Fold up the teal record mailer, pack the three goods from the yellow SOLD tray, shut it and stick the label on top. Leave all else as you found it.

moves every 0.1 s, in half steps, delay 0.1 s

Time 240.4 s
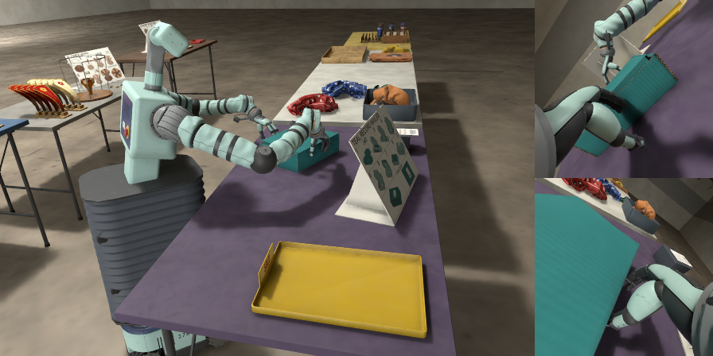C526 R543662642484597516573500569057t512504605i517574606m503574605e490632560 L495663686525594477430534563057t513496605i518426606m503426606e404639745

R494498504 L507504490
R494498504t501500500 L506500492
R494498504t502500500 L505500494m500497500
R494498504 L505500494m500494500
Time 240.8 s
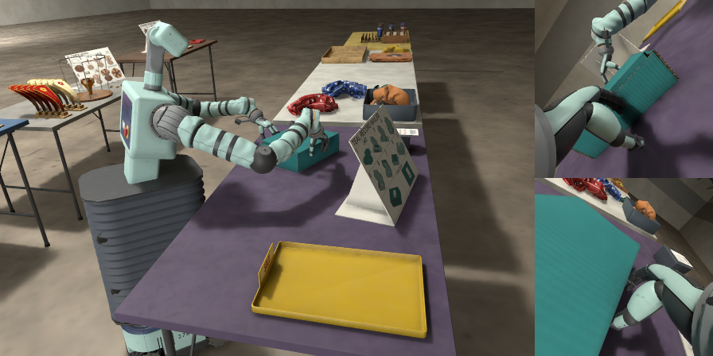C526 R542662643485597516573500568057t510504605i516574606m503574605e490632560 L496663685525594477430534563055t513496605i518426606m503431605e406639744

Rt504500500i502500499 Lm500492500
R495498502 Lm500490500
Rt505500500 Lm500488500
Ri503500500 Lm500487500
Rt506499500 Lm500486500
Lm500485500
Rt507499500i504499501 L502500495m500484500
Lm500484500
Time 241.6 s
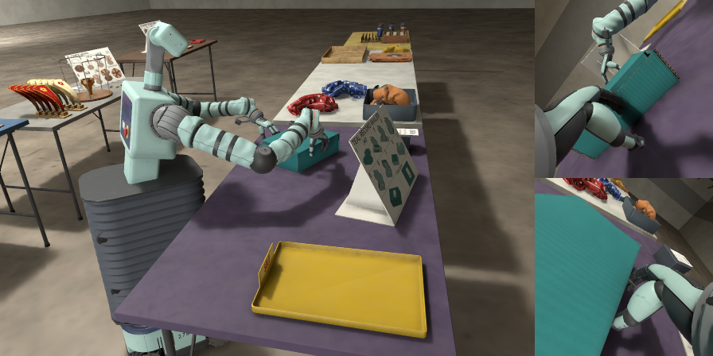C526 R542662643485598516573500568057t510505604i516575605m503574605e490632560 L497664685526594477430535563055t513496605i518426606m504431605e406640743

R492498503503500503500t508499501i504499501 L506492492m500483500
R495498502510500511500 L507476490505502504500m500482499
R497500501517500516500t508498501i505498501 L508456488506502507500m499481499e533474495
R496502500521498521500t509498500i505499500 L511442485507502508500m499480499
